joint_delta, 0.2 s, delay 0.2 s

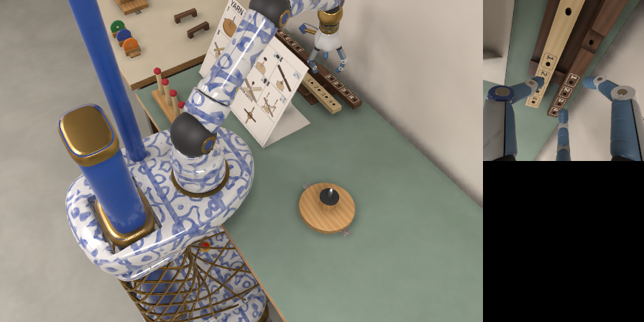R joints -16 48 3 72 -6 56 26, 628 169 114, 9 -2 -100, 99 -9 9, 70, tips 0 -43 146, 37 22 146, -37 21 147. Torso joints 586. Base. Camera -178 -639 1103, 29 51 -81, 85 -52 -2

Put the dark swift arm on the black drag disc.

R441623508291488577502501t500500500i500500500m501500500 B500500500
